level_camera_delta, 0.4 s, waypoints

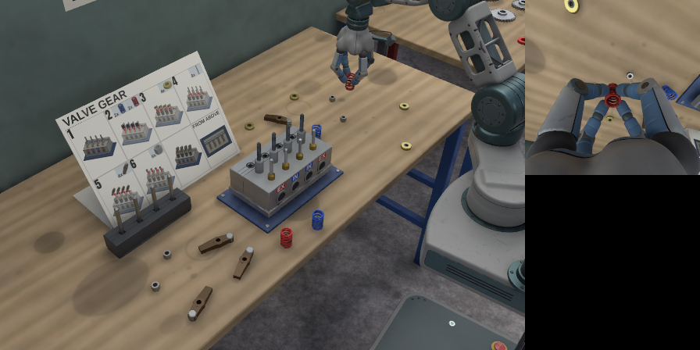R 252 868 1406, 0 100 1, -92 0 -38, 24, tips 0 -21 157, 22 0 157, 0 22 157, -21 0 157. Base. Camera 996, -1 67 75, 100 1 0

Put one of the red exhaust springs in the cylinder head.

R447441378499500500485t500509496i485500493m500485493r514500493 B500500500
